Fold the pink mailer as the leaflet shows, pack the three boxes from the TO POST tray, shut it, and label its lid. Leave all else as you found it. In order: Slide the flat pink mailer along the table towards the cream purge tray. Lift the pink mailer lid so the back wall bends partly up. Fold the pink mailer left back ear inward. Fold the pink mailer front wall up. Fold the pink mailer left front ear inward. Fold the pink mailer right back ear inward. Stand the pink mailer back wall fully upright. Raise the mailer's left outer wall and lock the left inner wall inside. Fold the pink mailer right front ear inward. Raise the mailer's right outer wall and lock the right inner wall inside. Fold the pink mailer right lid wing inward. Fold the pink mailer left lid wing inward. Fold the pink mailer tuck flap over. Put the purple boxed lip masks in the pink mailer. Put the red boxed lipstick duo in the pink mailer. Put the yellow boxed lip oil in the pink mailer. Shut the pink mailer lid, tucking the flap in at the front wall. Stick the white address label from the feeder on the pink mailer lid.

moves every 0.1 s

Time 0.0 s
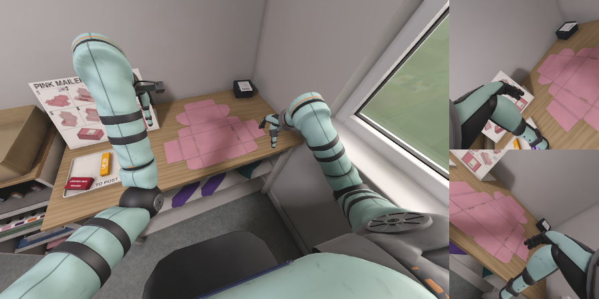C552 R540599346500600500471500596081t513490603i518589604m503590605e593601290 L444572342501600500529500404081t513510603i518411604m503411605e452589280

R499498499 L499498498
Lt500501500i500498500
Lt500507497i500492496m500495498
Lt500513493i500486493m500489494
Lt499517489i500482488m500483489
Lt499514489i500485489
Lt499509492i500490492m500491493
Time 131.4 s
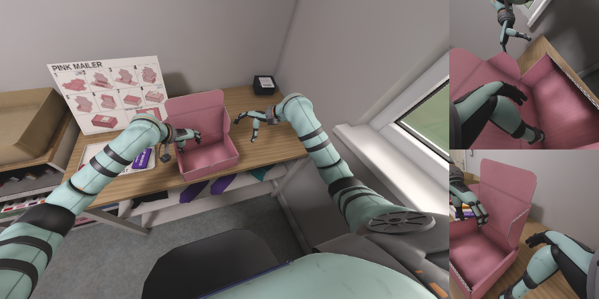C553 R521606352462590480442494581081t513485601i518593602m503594603e592601290 L470614338505599514426513434056t513498604i518429605m503429605e405592265

R504499485507488487500e507491504 L484496493496485491500t500489501i499508500m500505500
R503500486507488488500e506492504 L485496492496485490500t500499500i500502500m500502500
R500500487508488489500e504494504 L484496492496485490500t500499500m500501500
R497500487508487490500e501496504 L484496492496485491500t501484498i500509499m500505499
R494500489508486491500e497498505 L483496493496484491500t500499500i500499500m500499500e495510484
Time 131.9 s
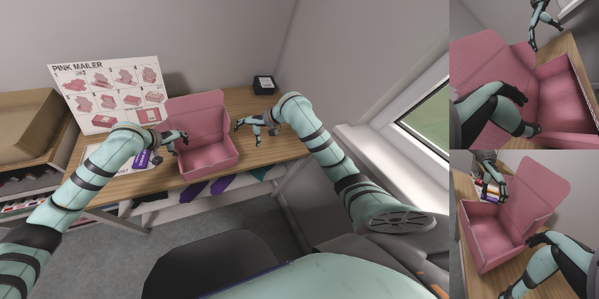C553 R523607345486598488424497564081t512485601i518593602m503594603e595598291 L461612335519598510451518415039t513486604i518436605m504433605e399596255

R491501490509486493500 L484496492496484491500t500501500m500499500
R488502492509485495500 L484497492496485491500
R486502493509484496500 L484496492497485491500
R485502493509484496500 L484496492497485491500
R484502493509484496500 L484496492496485491500
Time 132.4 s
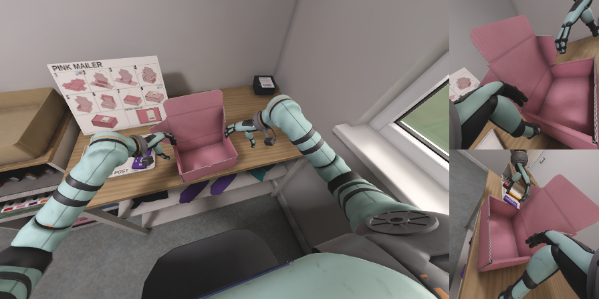C553 R516609342497600504408496538081t512485601i518593602m503594603e591599293 L453611331534593511482518403047t513490605i518431605m504431605e397600246

R484501494509485497500 L484496492496485491500
R484502494509485497500e486506503 L485496492496485491500
R484503494509484497500e486506503 L485497492496485491500
R484502494508484497500e487504504 L484496492496485491500
R483503495508484497500 L485496492496485491500
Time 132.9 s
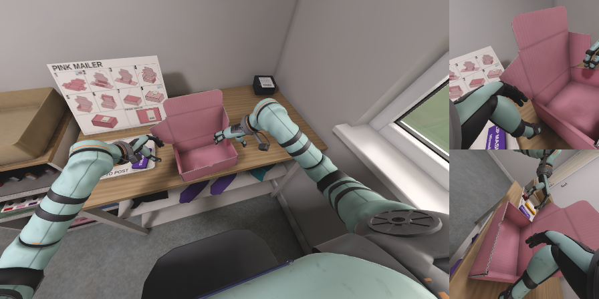C553 R507611339499598520400498508081t512485601i518593602m503594603e585601295 L444609327546587516514510402047t513490605i518431605m504431605e395603237

R480504496509484498500 L485496492496485491500
R477505498508483500500 L484496494496485491500
R474506500507483500500 L483496500496485492500
R470508502506483501500 L482496518498490494500e504500510
R470511504505484502500 L481497536499496497500e505494525
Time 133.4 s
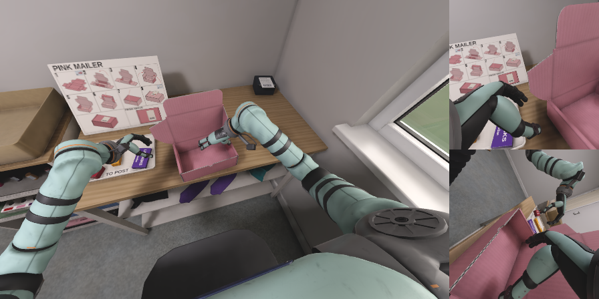C553 R492615340491594532403499475081t512485601i518593602m503594603e574603299 L435607331554581522538500407047t513490605i518431605m504431605e395604235

R480518506504490502500 L481497545
R492525506 L486496547
R498529506e491512489 L504496540501499501500
R499529505e490511489 L520496531
R500531503e492510488 L518497517
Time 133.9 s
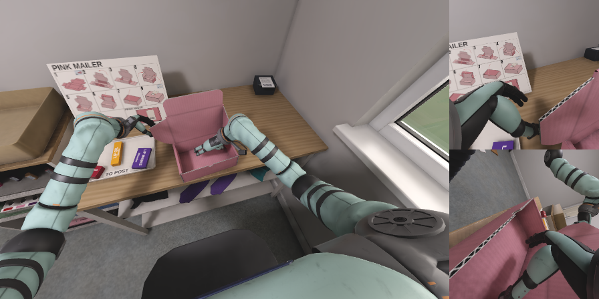C554 R487631344488593534405498469081t512485601i518593602m503594603e568608294 L435606352554581522539500408047t513490605i518431605m504431605e401599253

R500532500
R500522498
R500510499
R500507499
R500509500t502501501 L501500500
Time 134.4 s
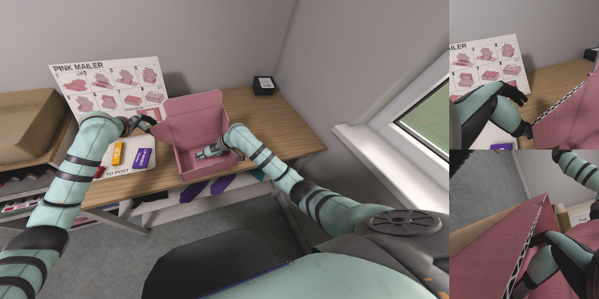C553 R487639344487593534405498469081t510484600i515594601m503594603e566611291 L435606353554581523539501408047t513490605i518431605m504431605e402599255

R500509501i503500500 L503499493500500499500
R501509502499500499500t504502502 L505498484501500498500
Rt505502502i504499501 L507497481501500497500
Rt506503502i504498502 L509496482501500496500
Rt507504501i505497502 L516496483502501495500
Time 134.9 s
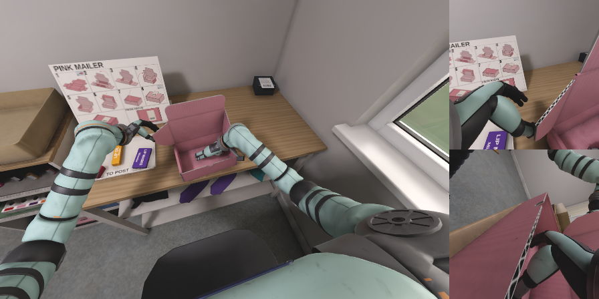C553 R487639345487593534405498470081t510483600i516596601m503594603e566611292 L439605345558577525539501408045t512488605i518431605m504431605e401602249

Rm501500500 L522497484502500494500
Rt508505501i505496502 L521499488503494493500t501504500
Ri505495502 L517500493503488493500
Rt508506502i505494502 L513500497504486493500t503505500
Rt508506502 L512500500504486492500t503506500
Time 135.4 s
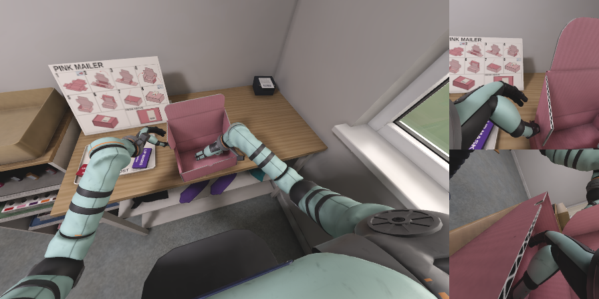C553 R487639345488593534405498470081t511483599i517597600m504595602e566611292 L448605340562567540554501416045t511489604i518431605m504431605e409611243

Rt506504501i504494502m500499500 L510499506505490492500
Rt503507503i502492504m500497501 L509499511505496493500t503505500
Rt502514505i501487505m500494502 L507501512504505493500
Rt503523506i501482506m500491502 L506501512504513494500t503502500
Ri501482505 L506500511503516495500
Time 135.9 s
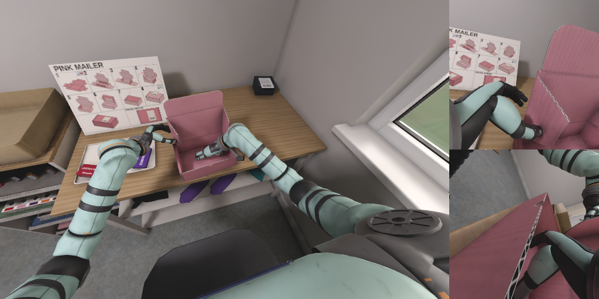C553 R487639345487593534405498470081t508484600i516595601m503592603e566611292 L453605346573555540548500412050t513494604i518431605m504431605e412612243

Rt504520505i502484505m501493501 L506499509502514497500t502499500
Rt504516504i502487504m501496501 L504498506501508498500
Rt505514504i502488504m501498501 Lt501498500
Rt505511503i502490503 Lt501498500
Rt506508503i502492503m500500501 Lt501497500
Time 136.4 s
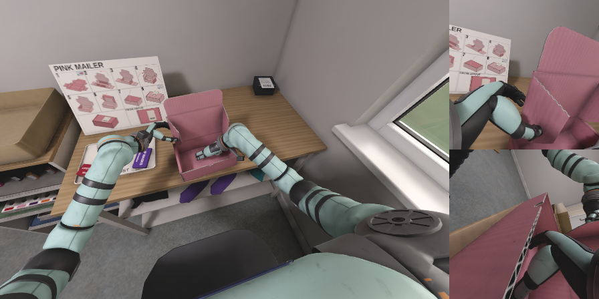C553 R487639345487593534405498470081t507488601i515594601m503590604e566611292 L454605347578553533538500408049t513493604i518431605m504431605e407608246

Rt506503502i502495502m500501500 Lt500496500i500503500m500503500
Rt506502501i502496502m501502500 L503500500t500494500i500505500m500505500
Rt506501501 L504500499t500494500i500505500
Rt506500500i502497501 L505499499t500495500i500505500m500505500
Rt506499500i502498501m501503500 L505499499499499500500t500495500i500504500m500504500
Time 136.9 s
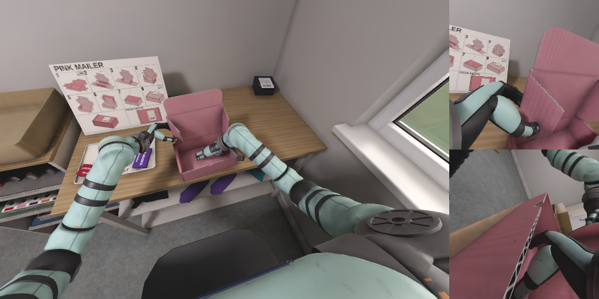C553 R487639345487593534405498470081t507488601i515594601m503590603e566611292 L455604346578553533539500408037t512487604i518437605m504437605e408609245

L504500500498493500500t501496500
Rt506498500 L504500501496487499500i500502500m500501500
L504500502493484497500t502487498i500509498m500504499
L504500503492484496500t503477494i500515496m500508498
L504500503491485495500t503477494i499515496
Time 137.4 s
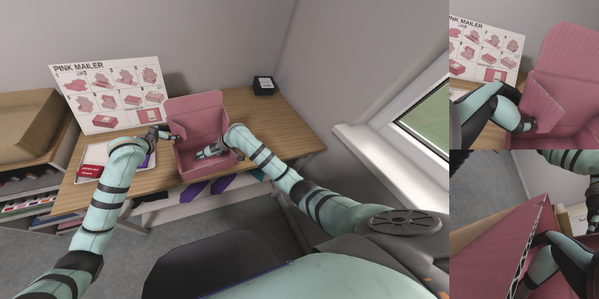C553 R487639345487593534405498469081t507485600i515595601m503592603e566611292 L457605347571553545560488421017t512473602i518446604m504442604e418614245

L504501503489486494500t502486497i499510498m500507499e517501510
Rt506501501i502497501 L504501504488487493500t501498501i500505500e508496513
L503501504489488492500t500503502i500501501e504495513
L504501504490487492500t500506502i500499501m500502500e501493513
Rt506503502i502496502m501501500 L504501504490485494500t500506501i500497500e499491515
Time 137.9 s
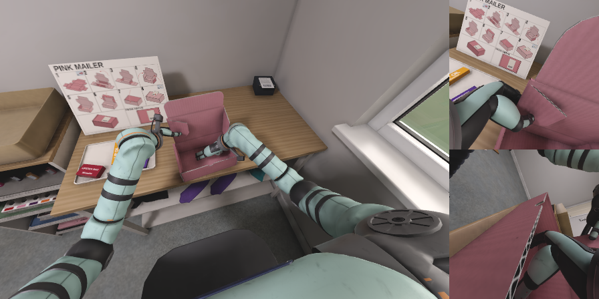C553 R487639345487593534405498469081t507485600i516595601m503593603e566611292 L458605348567553552573465442013t511473603i517450604m504444605e422612252

Rt506505502i502495502m501499500 L503500504491484495500t501506501i500497500m500501500e500490516
L503500504491485495500i500497501e507493515
L503500504492487495500t502503501i500497501e515497512
L502500503493488496500t502502501e519499509
Rt506507503i502493503 L501500503493488497500
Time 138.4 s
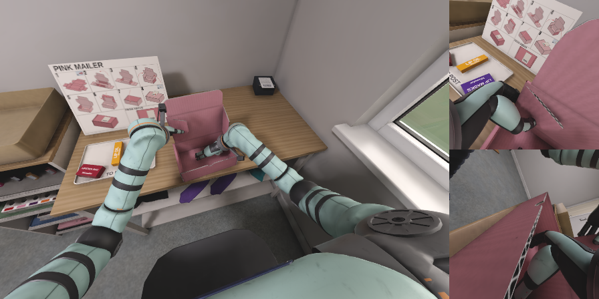C553 R487639345487593534405498469081t507486600i516596600m503593603e566611292 L458606350557556560581451468022t510478604i517446605m504442605e427609258

Rt506508503i502492503m501497501 L502500503493489497500t503501500m499502500
Rt506509503 L502500502495493498500t503501500i500499500m499502500
L502501501499499499500
L501501500503506502500
L501500499506511504500
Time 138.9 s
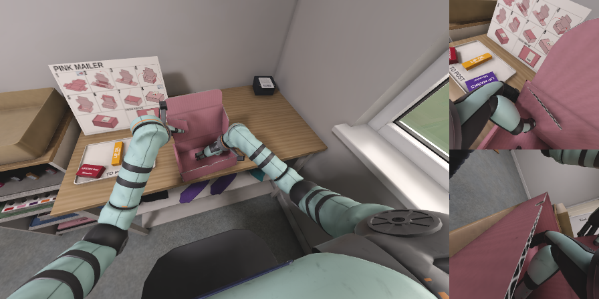C553 R487639345487593534405498469081t507485600i516596600m503593603e566611292 L458606350556557560582451470023t510479604i517445605m504441606e430609260

L501500498508514504500
L499500498508515504500m500502499
L498500498508515505500t501501500
L498499497509515505500
L498498497509514505500
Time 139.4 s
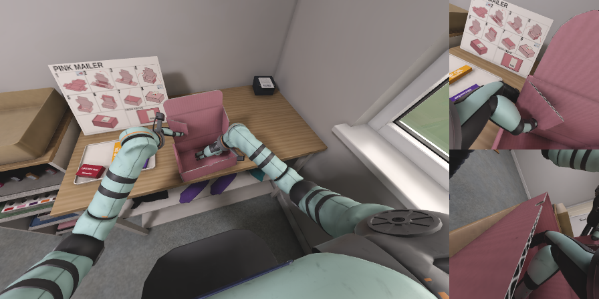C553 R487639345487593534405498469081t507486600i516596600m503593603e566611292 L458605348567554551573466440025t512481604i517445605m504441606e417609254

L497498498509513506500
L497498497510512507500
L497498497510512507500
L496498497510512507500
L496498498510513506500
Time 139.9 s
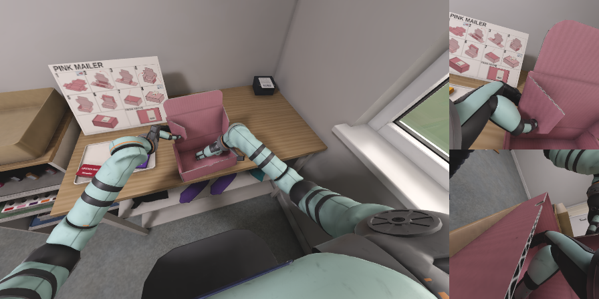C553 R487639345487593534405498469081t507486600i516596600m503593603e566611292 L457605346571554545559490420026t512481604i517444605m504441606e407607248

L497499499508515504500
L497499500506515502500
L495499498505511501500
L492500495503505501500m500501500
L493500494500496503500
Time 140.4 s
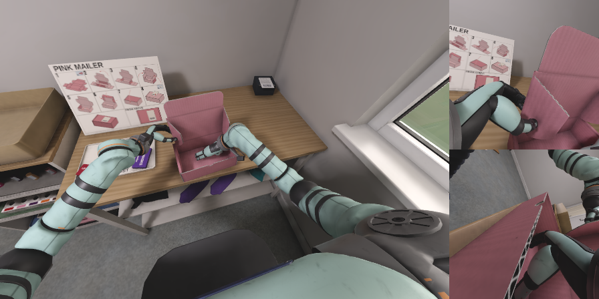C553 R487639345487593534405498469081t507486600i516596600m503593603e566611292 L454605344576554537544500410026t512481604i517443605m504442605e397601245

L492499493498489504500m500501500
L481499485499491502500
L472499479
L480499485500499500500t501502501i500495501m500496500
Li500495501
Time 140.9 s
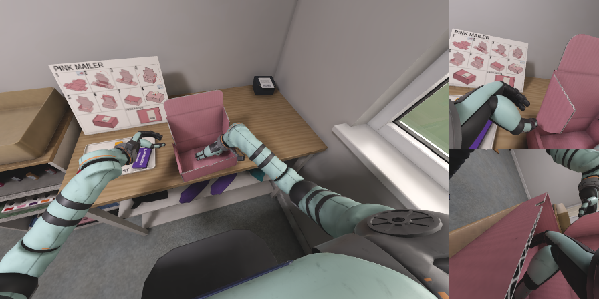C553 R487639345487593534405498469081t507486600i516596600m503593603e566611292 L445605337570556544553501415027t512481604i517442606m504441605e394603236

L500500501i500496500
Lt500501500
R500499501500500500500t506510504i502491504
hold
R500501500t505508503
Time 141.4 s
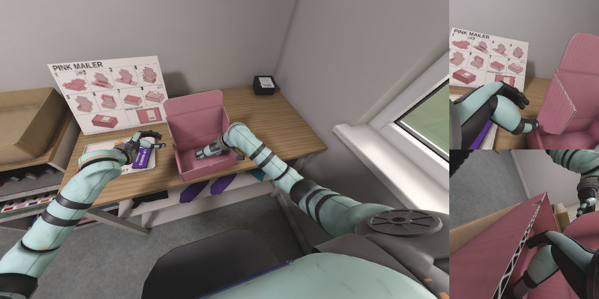C553 R487638344487593534405498469081t509488602i517593602m504591603e566611291 L445605337570556544553500415031t513483605i517439605m504439605e394603235

hold
hold
R501506500t504506502i501495502
R502510500499501499500t504503501i501497501m500501500
R502511500t504502501i501498501m500502500
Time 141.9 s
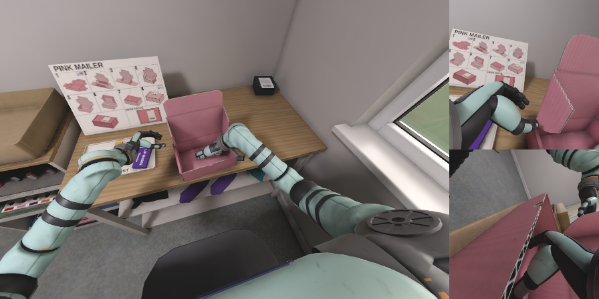C553 R487638345487593535405498470081t507489602i515593602m504591604e566611292 L444605337570556544553501415031t513483605i517439605m504439605e394603235

Rt505500500i502498500
Rt506499500i503499501
Rt507498500
Ri503499501m500502500
hold
Rt507498500i503499500 L501499502
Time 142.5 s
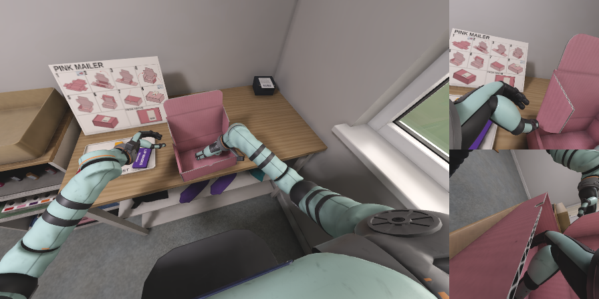C553 R487639345487593535405498470081t506488601i515594602m503593603e566611292 L444605337570556544553500415031t513483605i517439605m504439605e394603236

hold
hold
hold
hold
hold
L501492501497501507500t500505500i500494500m500495500
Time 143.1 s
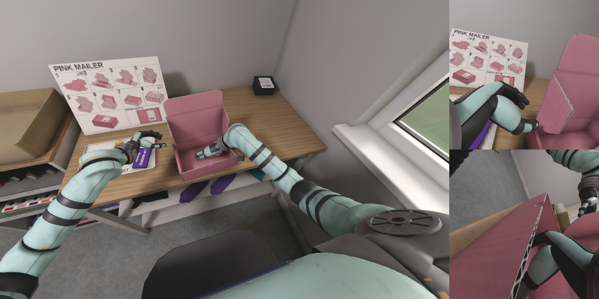C553 R487639345487593534405498470081t506486600i515595601m503594603e566611292 L445605338570556544553500415031t513483605i517439605m504439605e394603236

L501485500494503513500t500510500i500489500m500489500
L500483500493503515500t500512500i500488500m500488500
L500483500493503515500
R501509501499500498500 L501483499493503516500
L501483499492503515500m500499500
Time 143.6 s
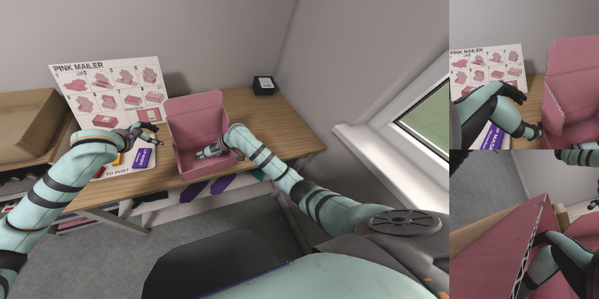C553 R487639345487593534405498470081t506485600i515595601m503594603e566611292 L445597337553578533548504412055t513495605i517427605m504426605e389592248

L501484499492503515500
L501483500493503516500
L501483501493503515500
L501482501493503515500
L501480504493503516500
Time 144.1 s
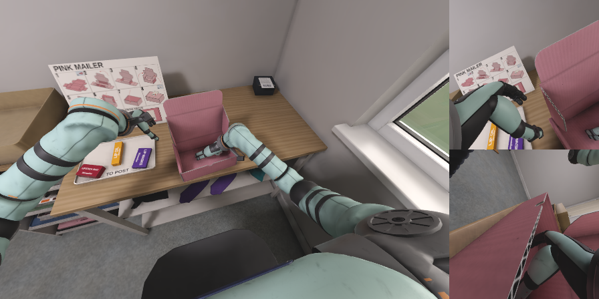C553 R487639345487593534405498470081t506485600i515595601m503594603e566611292 L444589336529594518542505409056t513495605i517426605m504426605e389578261

L502477509494502516500
L502471517495501515500
L502468523496500514500
Rt506502501 L501479516498500509500
L500492505
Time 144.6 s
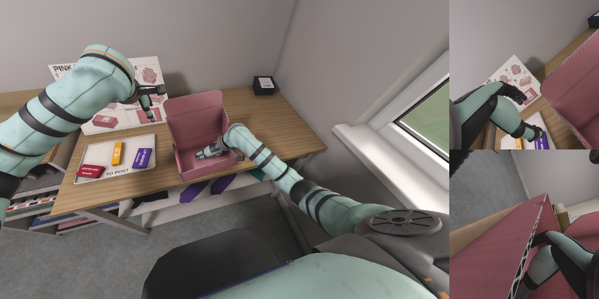C553 R487639345487593534405498470081t506485600i515595601m503594603e566611291 L444576343504600509538507408056t513495605i517426605m504426605e396561275

hold
Rt506504502i503496502m500499500
Rt506506503i503494503m500498501
Rt506507503
hold
Rt506505502i503495502 L499501500
